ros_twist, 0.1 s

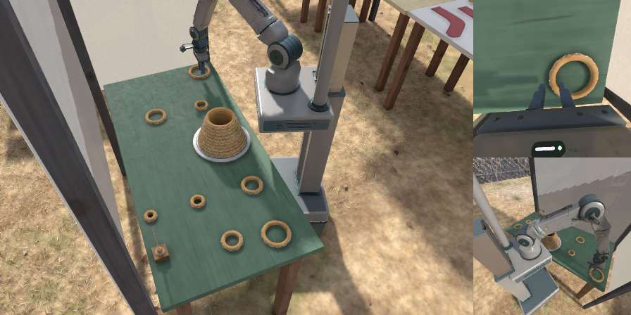R 432 -340 54, 1 -2 -100, 34 -94 2, 28. Base. Camera 293 1309 1207, -2 -66 -75, -100 3 0

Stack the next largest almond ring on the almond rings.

twist: {linear: {x: 0.000, y: -0.001, z: -0.026}, angular: {x: 0.00, y: 0.00, z: 0.00}}
gripper: {position: 0.028}
cmd_vel: {linear: {x: 0.000, y: 0.000}, angular: {z: 0.00}}
